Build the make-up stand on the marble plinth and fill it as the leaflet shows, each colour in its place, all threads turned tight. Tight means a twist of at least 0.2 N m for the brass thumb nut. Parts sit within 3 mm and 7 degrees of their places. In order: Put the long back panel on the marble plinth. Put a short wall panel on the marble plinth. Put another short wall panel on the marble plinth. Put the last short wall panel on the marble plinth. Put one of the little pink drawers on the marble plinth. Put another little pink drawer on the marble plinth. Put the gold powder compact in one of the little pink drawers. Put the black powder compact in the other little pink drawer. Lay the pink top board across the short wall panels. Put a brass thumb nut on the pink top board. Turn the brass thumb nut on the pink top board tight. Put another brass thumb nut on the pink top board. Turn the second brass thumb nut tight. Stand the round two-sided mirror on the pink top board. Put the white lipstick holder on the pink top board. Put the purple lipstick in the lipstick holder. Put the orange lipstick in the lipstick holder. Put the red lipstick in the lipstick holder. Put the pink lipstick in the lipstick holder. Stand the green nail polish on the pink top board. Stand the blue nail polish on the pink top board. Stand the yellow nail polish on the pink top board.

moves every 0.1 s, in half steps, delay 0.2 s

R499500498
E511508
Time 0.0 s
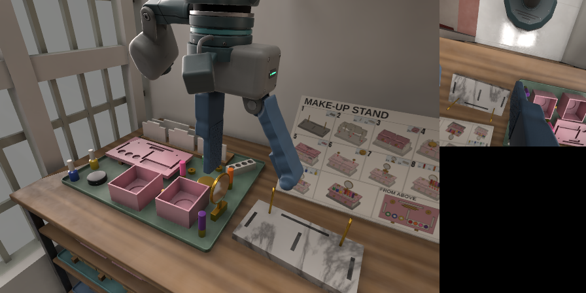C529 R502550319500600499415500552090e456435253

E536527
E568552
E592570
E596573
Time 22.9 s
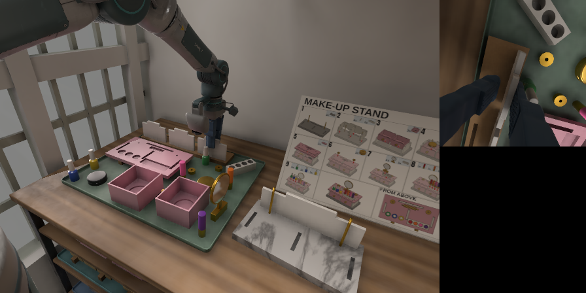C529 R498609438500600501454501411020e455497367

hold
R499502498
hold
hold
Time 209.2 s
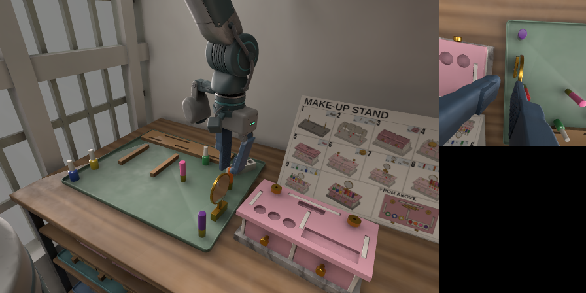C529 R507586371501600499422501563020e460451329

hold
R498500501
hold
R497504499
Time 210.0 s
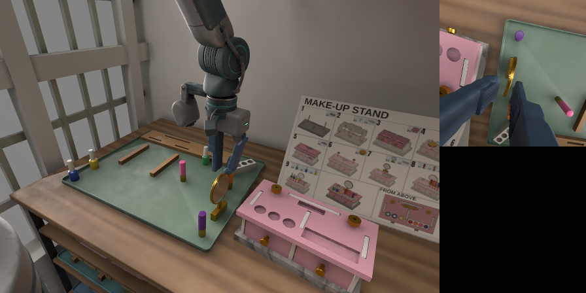C529 R504588372500600500416500555020e459451330

R501548497
R501542497500500500500
R501530497
R501518497
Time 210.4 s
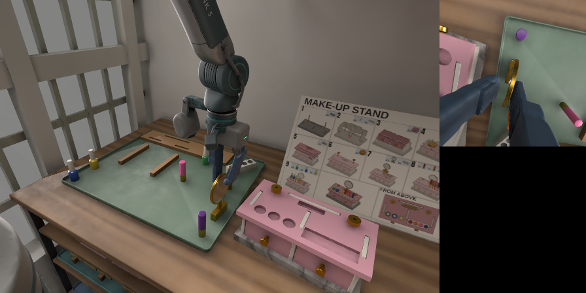C529 R504596371500600500416500555020e463456333

hold
R499502498
R499500498500500500480
hold
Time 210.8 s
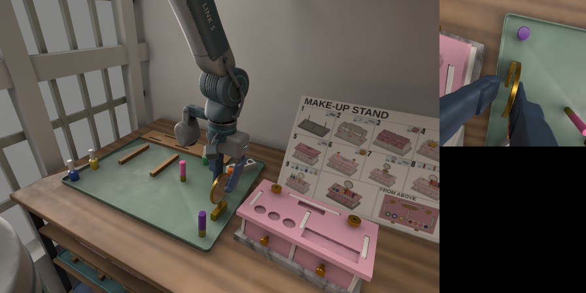C529 R505601371500600500416500555020e465458334

hold
hold
hold
hold
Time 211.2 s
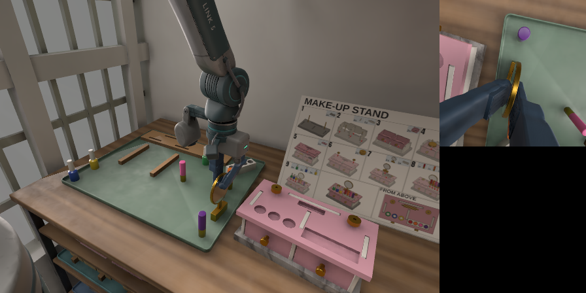C529 R505600371500600500416500555005e465458334

R497492499
R499476498
R503446498499496498500
R510420493499490498500
R526402488498474497500
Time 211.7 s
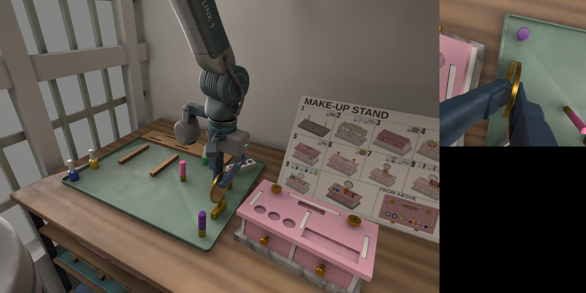C529 R505599371500600500416500555005e464457333

R546398479498458497500
R570412469494438494500
R586432463494424492500
R599458460495414489500
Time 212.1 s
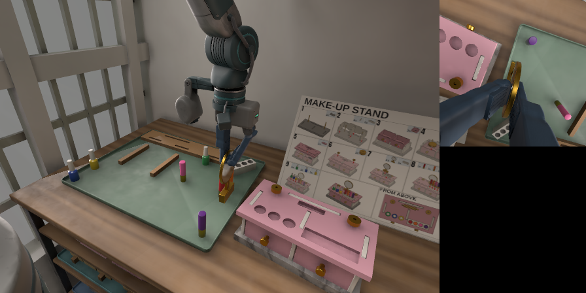C529 R510580369502600499408502540005e458448326

R603474459496410486500
R605490457498408486500
R603500459500408486500
R599516460503412486500
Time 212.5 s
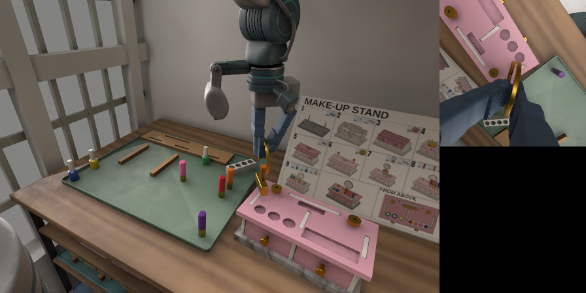C529 R529570362509600499402508483005e462447319

R589526466504420489500
R565530474503440492500
R540526483503462494500
R515516493502482496500
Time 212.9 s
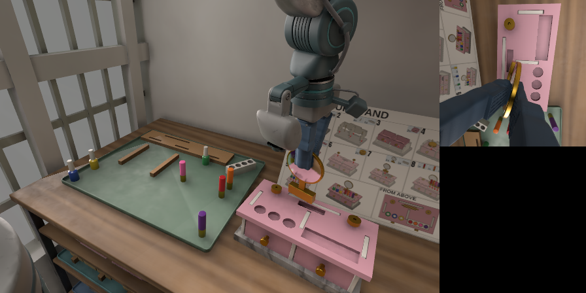C529 R549572354514599509430516430005e472452314

hold
hold
hold
R497502499
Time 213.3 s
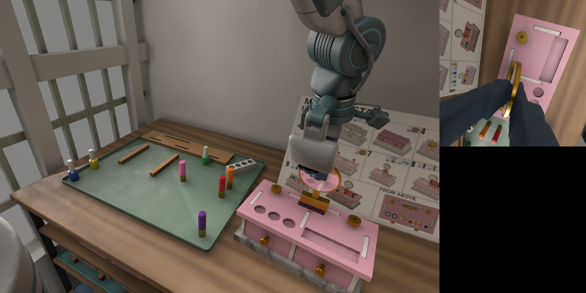C529 R555576352514598512444518419005e476455313

R497508499
R497512499500498500500
R497512499
R494508499
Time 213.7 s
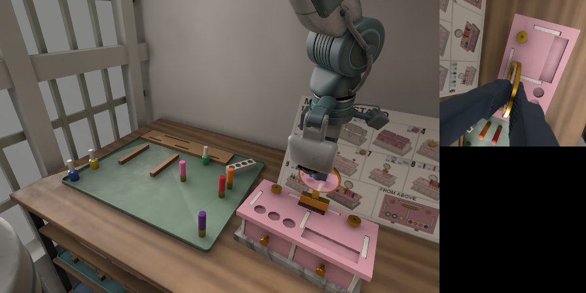C529 R555576352514598512444518419005e476455313

R492506498
R489502498498500501500
R494500502496500505500
R501500504493500507500
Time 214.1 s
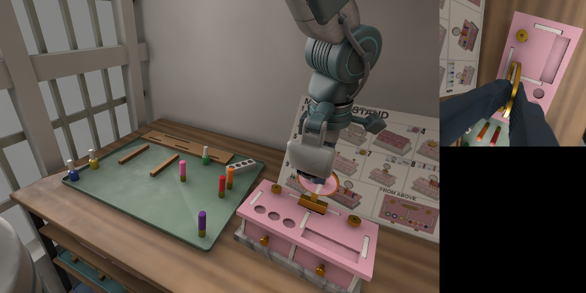C529 R554578352514598512445518419005e477456313

R503504505491500511500
R503504505492500510500
R502504503492500510500
R502504503491500508500
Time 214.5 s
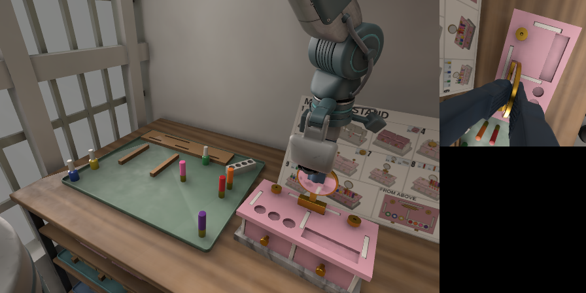C529 R555579353510599508444512418005e478459315

R502504503493500507500
R502506503493500507500
R502506503493500507500
R502508503493500507500
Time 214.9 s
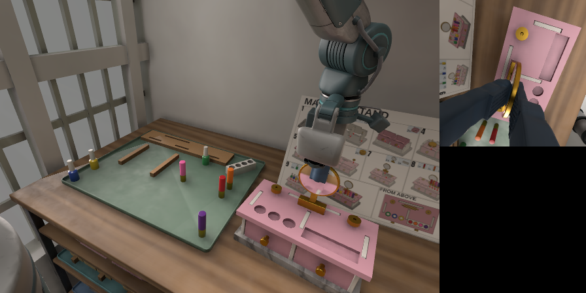C529 R556579354504600503443504418005e482463317

hold
R499502498
hold
hold
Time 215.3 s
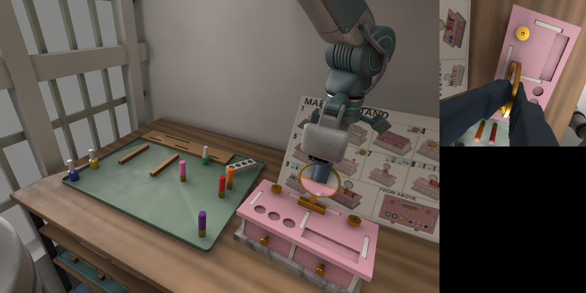C529 R557580355499600499443499418005e484467319

R497500499500500500510
hold
hold
hold
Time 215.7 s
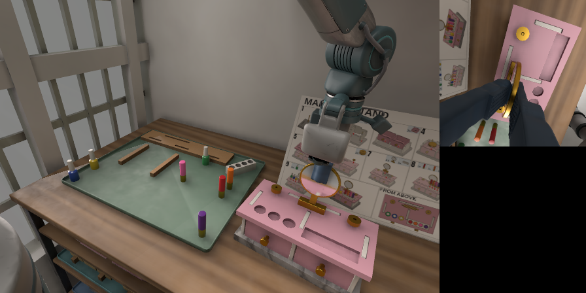C529 R557580355499600500443499418005e484467319

R497498499
R496490498
R496478498
R492452498500496500500
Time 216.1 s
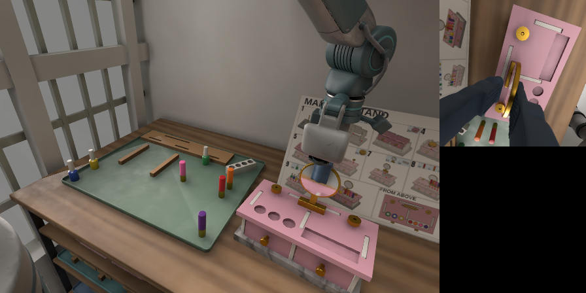C529 R557580354499600499443499418016e484467319

R483434504500490500522
R461428521500476500500
R439444546500462500500
R426470579500446500500
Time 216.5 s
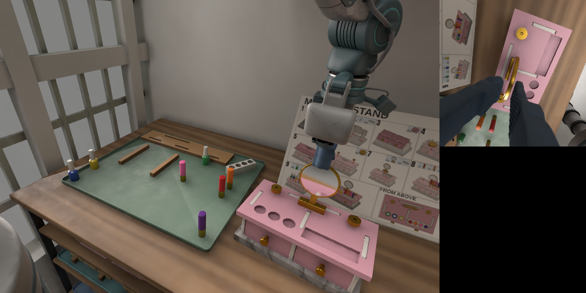C529 R555570355499600500447499415019e481463318

R423496603500436500500
R432518620500434500500
R442530626500438500500
R453542628502444500500
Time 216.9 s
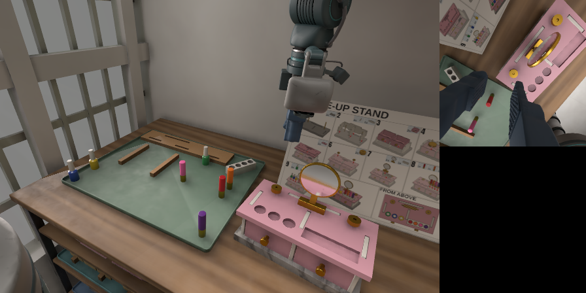C529 R541565372500600499484499401038e472457323

R457552626502448500500
R464568617502452500500
R467586606502456500500
R473606586502464499500
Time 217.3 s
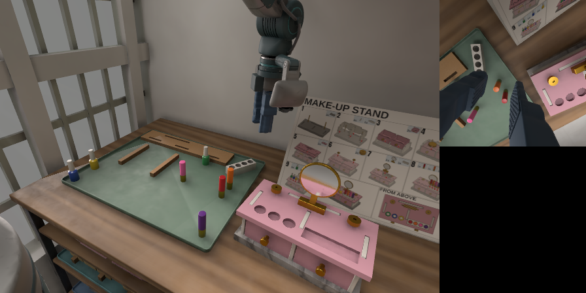C529 R533572395500600499519499402038e470466338

R479620569503472499500
R484628546503482499500
R491622527503488499500
R496596512
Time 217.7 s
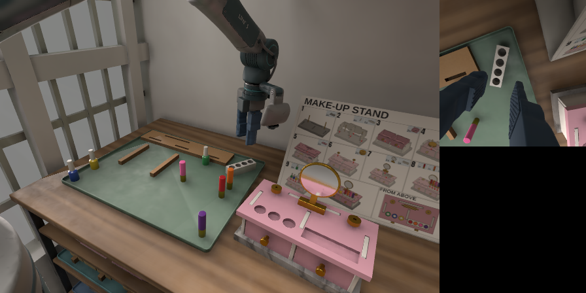C529 R527595415500600498546499411038e471483352

R498564503503498499500
R500530500
R500510500
hold
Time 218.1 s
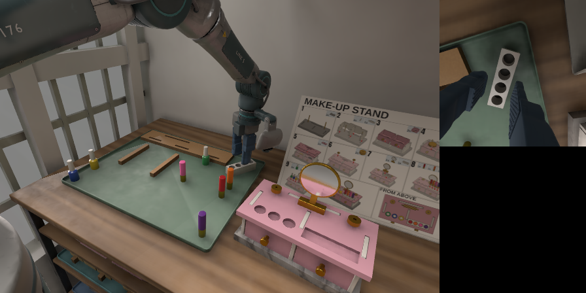C529 R526612417500600499550499413038e473497357

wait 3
R499500497
R500500496
hold
hold
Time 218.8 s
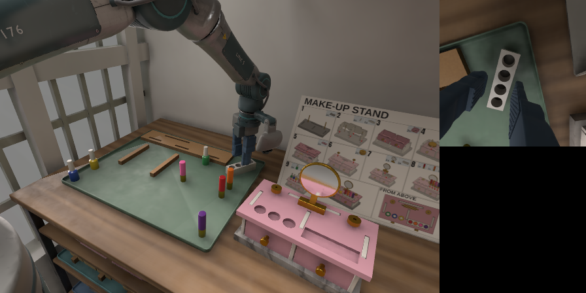C529 R526613418500600500549500413038e473497357

hold
R498508499
R497516501
R496530502
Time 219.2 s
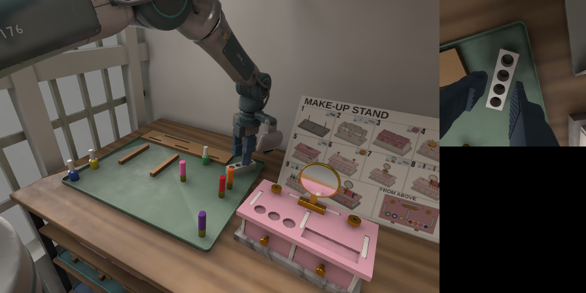C529 R527613417500600500549500413038e474497357

R498538503
R497536501
R497526501
hold
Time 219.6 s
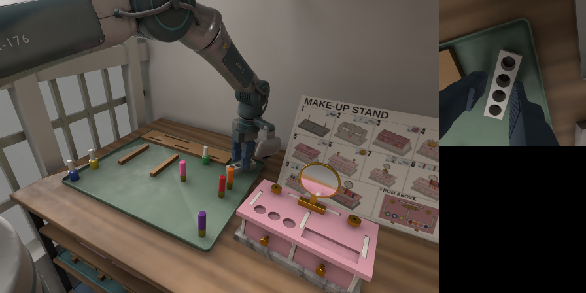C529 R526619418500600499549500413038e474501358

hold
hold
R499502497502500501462
hold
hold
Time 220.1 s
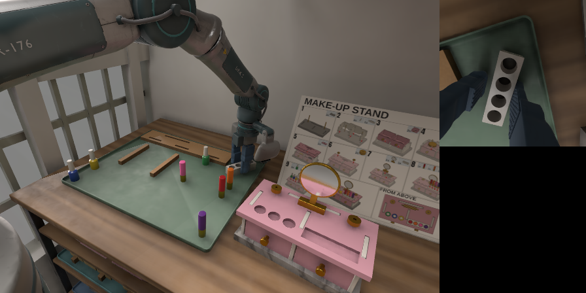C529 R526621418500600500549500413038e474503358

hold
hold
R498500499
hold
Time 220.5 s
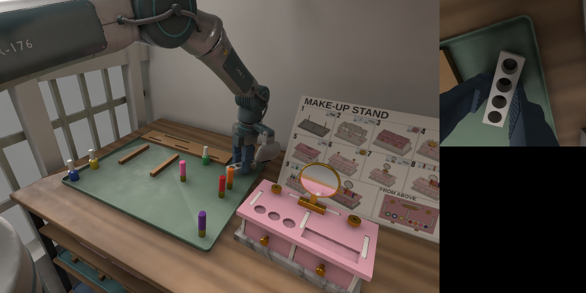C529 R526621418499600500549501413029e475503358

hold
R498490499
R498476496
R497448489
R497424477500504500500
R494406455500508500500
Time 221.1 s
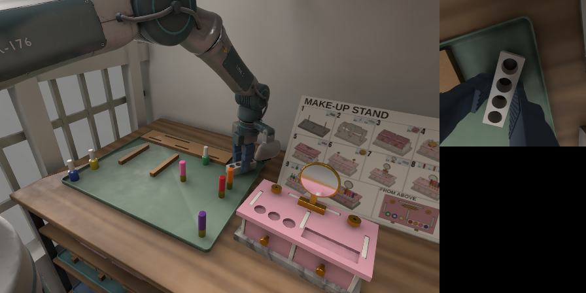C529 R526619418499600500549500413029e474502358

R490406432500512500500
R490418408500516500500
R493434391501520503500
R496452378501524503500
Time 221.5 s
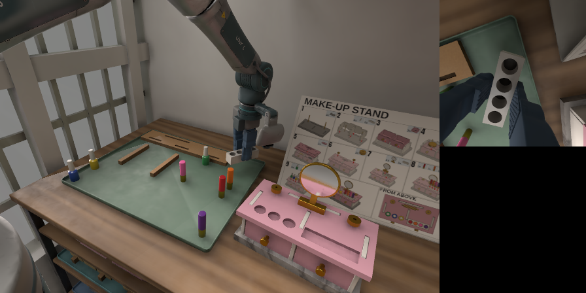C529 R525602410500600501545501411029e472484351

R501464372502526501500
R505476369500530500500
R512486367500532500500
R520496369502536501500
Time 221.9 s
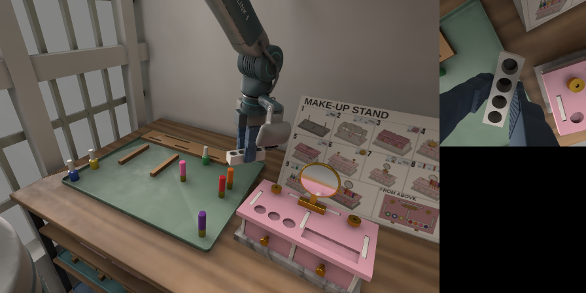C529 R524592390500600503533503406029e470465337

R529502369502540500500
R542510375502544500500
R552516379502546498500
R566522389502550498500
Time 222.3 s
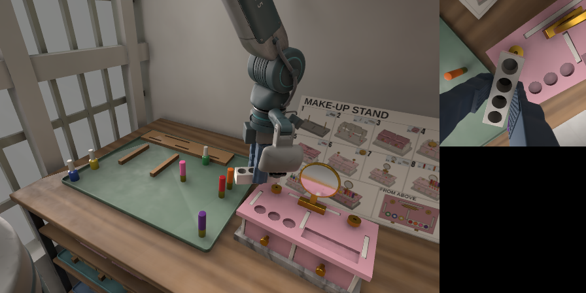C529 R528589361501600505506505400029e472456322

R577522400504552496500
R590524416503554495500
R592520430503552495500
R575516451501540497500
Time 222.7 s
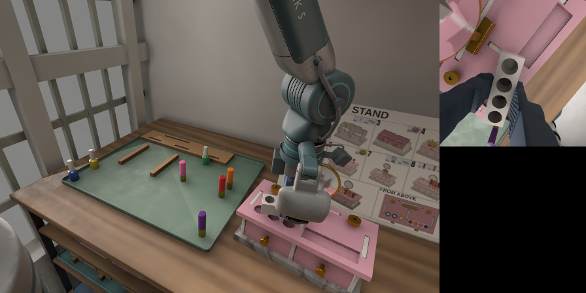C529 R541593338504600507472508404029e479458311

R551508472501528497500
R525504487
hold
hold
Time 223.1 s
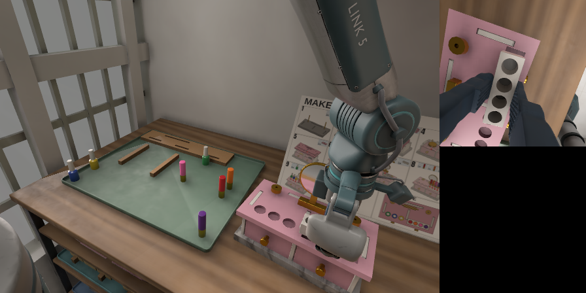C529 R556596327507600507446510417029e487464305

R498498501
hold
R497502499
R496508501
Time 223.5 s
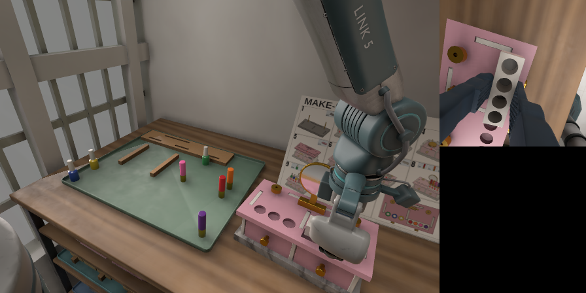C529 R557596327508599507444510418029e488464305

R494512499
R496512501
R494510499
R492506498
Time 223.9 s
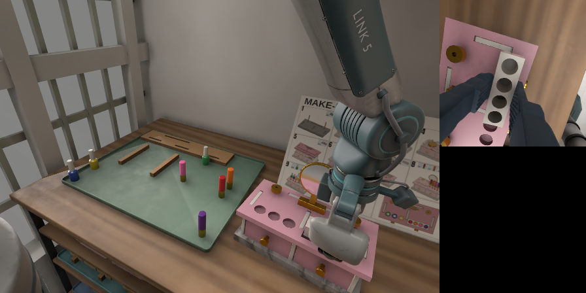C529 R557597327508599507444510418029e488465305

R492504498498502501500
R494504499493502507500
R497506499489500512500
R498510501492500513500
